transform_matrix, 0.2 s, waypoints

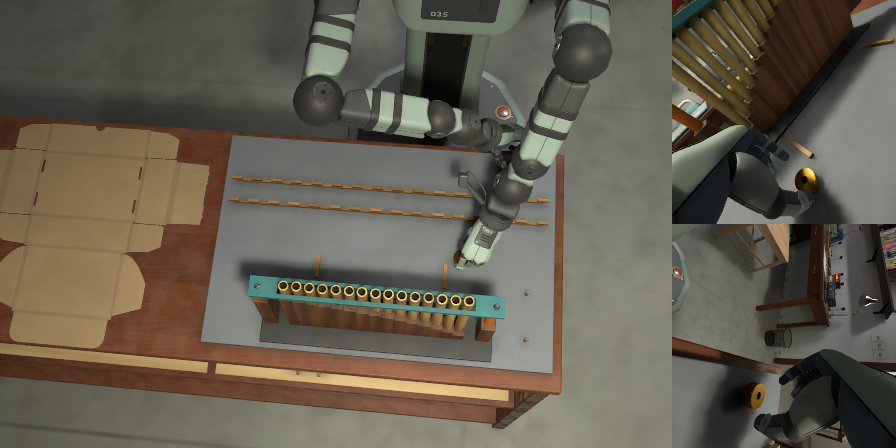R 331 143 53, 34 34 -88, -70 71 0, 27, tips 13 12 105, 13 67 106, 6 36 62, -8 34 55. L 548 48 53, -4 -20 -98, -97 26 -1, 27, tips 13 -12 104, 13 -66 105, 6 -37 62, -8 -33 55. Base. Camera 1066 -75 1664, -33 -8 -94, -10 99 -5
right matrix: -0.621 -0.704 0.344 0.331 -0.617 0.710 0.340 0.143 -0.484 0.000 -0.875 0.053; gripper: 0.027; thumb: 0.013 0.012 0.105; index: 0.013 0.067 0.106; middle: 0.006 0.036 0.062; ring: -0.008 0.034 0.055
left matrix: -0.257 -0.965 -0.041 0.548 -0.945 0.260 -0.196 0.048 0.200 -0.012 -0.980 0.053; gripper: 0.027; thumb: 0.013 -0.012 0.104; index: 0.013 -0.066 0.105; middle: 0.006 -0.037 0.062; ring: -0.008 -0.033 0.055
base: 0.000 0.000 0.000

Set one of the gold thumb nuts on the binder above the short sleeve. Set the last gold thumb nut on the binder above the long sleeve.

right matrix: -0.622 -0.704 0.343 0.331 -0.617 0.710 0.340 0.144 -0.483 0.000 -0.876 0.038
left matrix: -0.258 -0.965 -0.042 0.547 -0.946 0.261 -0.194 0.048 0.199 -0.010 -0.980 0.037; index: 0.013 -0.067 0.105; ring: -0.008 -0.033 0.056
